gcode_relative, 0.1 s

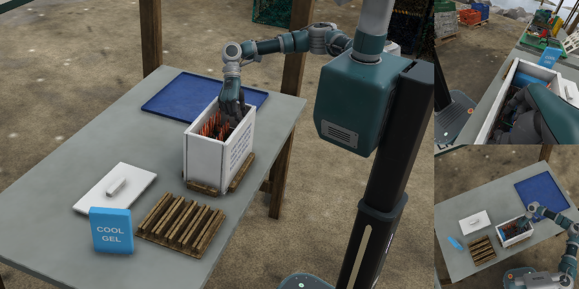R 455 -65 198, -37 -11 -92, -27 96 -1, 18, tips 15 24 124, 15 70 125, 7 43 74, -10 40 66, -21 39 59. Base. Camera -326 1082 1063, 50 -65 -58, -77 -63 4

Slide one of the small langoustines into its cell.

G91 G1 X0.5 Y-0.6 Z-3.7 A0.4 B-1.6 C0.0 S15.3
M100 (thumb) -0.1 3.2 0.0
M100 (index) 0.0 -1.0 0.0
